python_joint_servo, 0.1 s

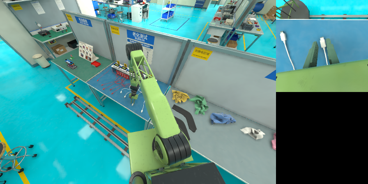R joints -8 74 109 -143 -28 -3, 646 146 30, -45 22 -86, 45 89 0, 26. Torso joints 973. Base. Head -10 52. Camera 14 182 1088, 61 -11 -79, -17 -99 0
arm.servo_j([-0.131, 1.290, 1.898, -2.499, -0.489, -0.049])
arm.gripper.move(0.026)
torso.move(0.973)
base.move(0.000, 0.000, 0.000)
head.move(-0.173, 0.907)

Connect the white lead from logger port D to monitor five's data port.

arm.servo_j([-0.131, 1.307, 1.889, -2.481, -0.482, -0.064])
base.move(0.000, 0.000, -0.001)
